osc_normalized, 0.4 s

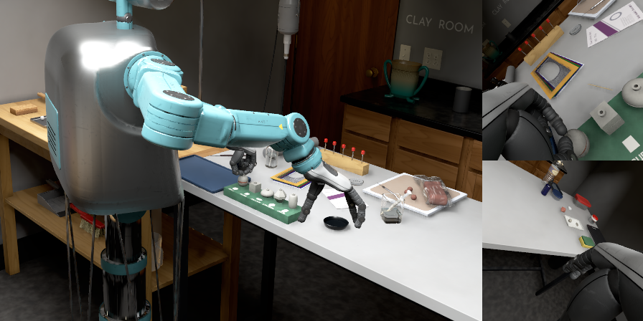R 323 -504 222, 0 1 -100, 91 -42 0, 96, tips 15 -12 123, 21 106 124, 4 106 125. L 419 145 59, -1 -2 -100, -94 -35 2, 0, tips 17 -35 106, 19 -54 108, 7 -44 69. Base. Camera -394 -1588 829, 39 85 -35, 91 -41 4

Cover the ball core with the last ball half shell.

[0.000, 0.000, 0.000, 0.000, 0.000, 0.000, -1.00, 0.000, 0.000, 0.000, 0.000, 0.000, 0.000, 0.000, 0.000, 0.000, -0.003, 0.003, -0.029, -0.023, 0.009, -0.002, 1.00, -0.001, 0.022, 0.007, 0.000, -0.020, 0.007, 0.000, 0.000, 0.000, 0.000, 0.000, 0.000]
